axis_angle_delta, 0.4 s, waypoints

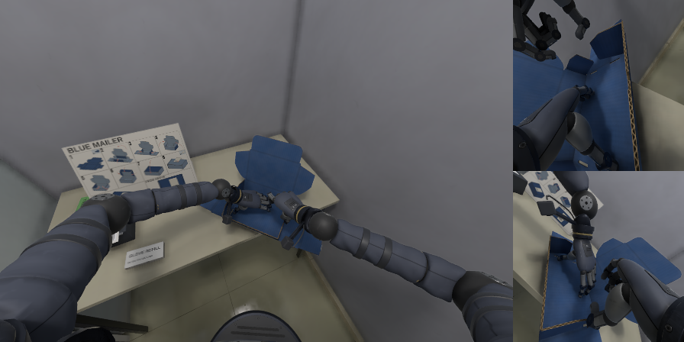R 497 -51 109, 34 18 -92, 70 60 38, 31, tips 16 15 108, 16 79 108, 6 43 74, -10 40 66, -21 39 59. L 548 45 6, 18 1 -98, -14 99 -1, 96, tips 15 26 115, 21 -120 116, 4 -120 117, -12 -120 113, -28 -117 93. Base. Camera 129 4 704, 69 4 -73, 5 -100 0

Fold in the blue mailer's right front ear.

right position: 0.2 0.1 -2.1; rotation: 0.00 0.02 1.00 0.5; gripper: 3.1; thumb: 0.0 0.0 0.0; index: 0.0 0.0 0.0; middle: 0.0 0.0 0.0; ring: 0.0 0.0 0.0; little: 0.0 0.0 0.0
left position: -0.2 0.1 -0.5; rotation: -0.02 1.00 0.09 0.3; thumb: 0.2 -0.2 0.1; index: 0.1 0.1 0.0; middle: 0.1 0.0 0.0; ring: 0.0 -0.1 0.0; little: 0.0 0.0 0.0
base: 0.0 0.0 0.0
